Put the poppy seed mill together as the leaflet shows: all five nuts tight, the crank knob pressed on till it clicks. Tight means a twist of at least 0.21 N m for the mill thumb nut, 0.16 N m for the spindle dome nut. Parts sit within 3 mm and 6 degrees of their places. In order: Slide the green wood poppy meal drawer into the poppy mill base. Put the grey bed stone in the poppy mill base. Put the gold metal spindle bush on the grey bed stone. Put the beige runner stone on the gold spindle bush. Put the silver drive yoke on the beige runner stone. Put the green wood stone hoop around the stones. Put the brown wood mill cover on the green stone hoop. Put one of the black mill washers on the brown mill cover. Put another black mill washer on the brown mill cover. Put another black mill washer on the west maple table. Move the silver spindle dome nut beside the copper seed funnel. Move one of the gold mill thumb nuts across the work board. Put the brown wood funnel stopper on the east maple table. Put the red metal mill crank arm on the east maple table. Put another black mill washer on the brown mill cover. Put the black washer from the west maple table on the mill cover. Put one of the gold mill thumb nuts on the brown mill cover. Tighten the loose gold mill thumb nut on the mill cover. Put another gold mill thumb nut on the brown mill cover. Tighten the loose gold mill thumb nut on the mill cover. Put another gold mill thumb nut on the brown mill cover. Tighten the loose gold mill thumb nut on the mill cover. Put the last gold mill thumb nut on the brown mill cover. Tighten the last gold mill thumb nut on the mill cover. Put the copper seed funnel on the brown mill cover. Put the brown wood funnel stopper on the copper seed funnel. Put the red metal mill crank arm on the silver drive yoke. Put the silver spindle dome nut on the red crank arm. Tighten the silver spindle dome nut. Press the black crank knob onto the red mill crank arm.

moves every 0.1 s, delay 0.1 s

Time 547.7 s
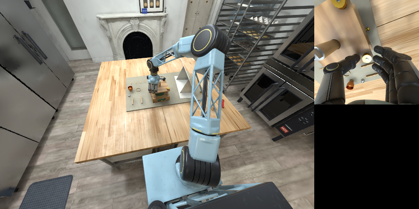C550 R493676442500600500486500401036t500469676i530528678m500529678r470529678e554545366

hold
hold
Rt500501500i500499500r500499500
Rt500504500i500496500m500496500r500495500
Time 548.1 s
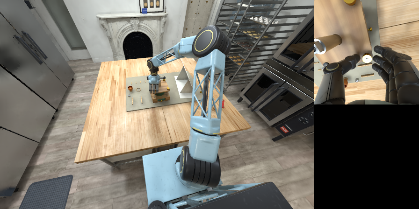C550 R493676442500600500495500400036t500469676i530528678m500529678r470529678e555546367

Rt500505500i500495500m500495500r500494500
R500500500500501500500t500505500i500495500m500495500r500494500
Rt500505500i500495500m500495500r500495500
R500500500500502500500t500501500i500499500m500499500r500499500
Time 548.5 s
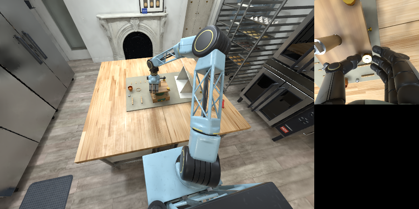C550 R493676442500600500494500400027t500474676i530523678m500524678r470523678e555546367

R500500500500503500500t500503499i500498499m500498499r500498499
R500500500500507500500t500507498i500497499m500496499r500497499
R500500500500513500500t500511496i500495498m500494498r500495498
R500499500500520500500
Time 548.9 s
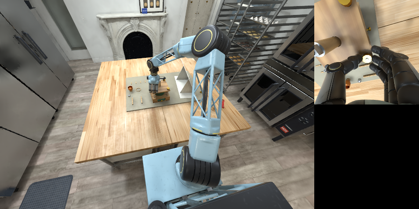C550 R493676442500600500486500401023t500477675i530520677m500524678r470520678e554546366

R500499499500527500500t500510497i500496499m500492498r500495499
R500499499500536500500t500509497
R500499499500543500500r500498500
R499500499500547500500t500507498
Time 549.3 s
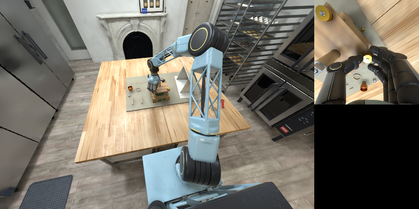C550 R493676442500600500445500417022t500479675i530516676m500524678r470514676e550543365

R499499499500548500500t500506498m500493498r500501500
R499499499500548500500t500505499i500501501m500494499
R499500499500548499500t500504499i500502501r500502501
R499500500500548499500
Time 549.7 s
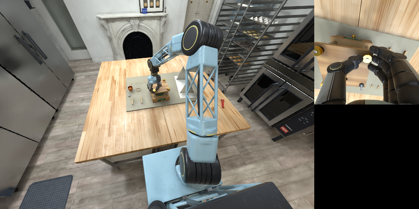C550 R493676442500600500404500473022t500478675i530516677m500524678r470515676e541540362

R499500500500549500500t500503499m500495499r500502501
R499500500500550500500t500502499i500502500m500496499
R499500500500550500500m500497499r500502500e482497495
R499500500500550500500t500502499
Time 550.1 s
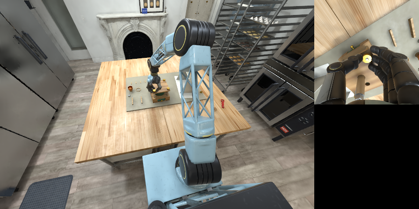C550 R493676442500600500410500544023t500477676i530518677m500523678r470517677e532537359

R500500500500550500500t500504499
R499500500500550500500t500506498i500499500m500495499r500499500
R499500500500550500500t500508498i500498500r500497500
R499500500500550500500
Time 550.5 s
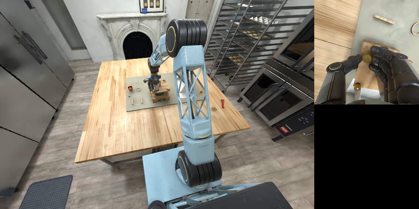C550 R493676442500600500464500593023t500477676i530518677m500523678r470517677e524536356

R499500500499550500500
R499500501499550499500t500505498r500501500
R500501501500550499500t500503499i500501501m500496499
R500501501500550500500t500502499i500502501r500502500
